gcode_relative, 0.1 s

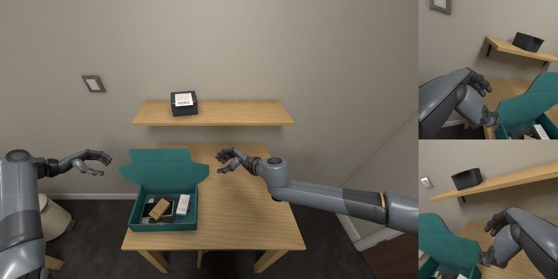R 542 -44 1020, 3 80 -60, 100 -2 3, 46, tips 17 15 123, 26 78 125, 6 78 125, -15 78 121. L 534 426 1016, 1 -79 -61, -100 -2 0, 47, tips 17 -15 124, 26 -78 125, 6 -79 125, -15 -79 121. Base. Head 0 42. Camera 134 0 1521, 74 0 -67, 0 -100 0

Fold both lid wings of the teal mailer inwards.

T1 G91 G1 X1.7 Y9.2 Z-4.5 A0.7 B0.5 C-0.3 S46.9
T2 G91 G1 X2.1 Y-8.4 Z-5.2 A-0.6 B0.4 C0.7 S47.0
